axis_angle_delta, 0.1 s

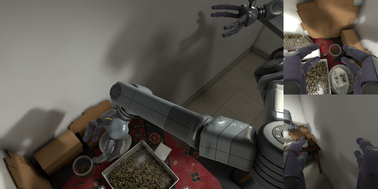R 462 -92 365, 58 80 -15, 81 -58 1, 151, tips 22 -87 176, 22 87 176, -22 87 176, -22 -87 176. L 384 747 236, 15 69 -71, 98 -20 0, 71, tips 22 45 176, 22 -45 176, -22 -44 176, -22 44 176. Camera 40 822 965, 45 -40 -80, -67 -74 0

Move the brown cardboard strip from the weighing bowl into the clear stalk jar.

done
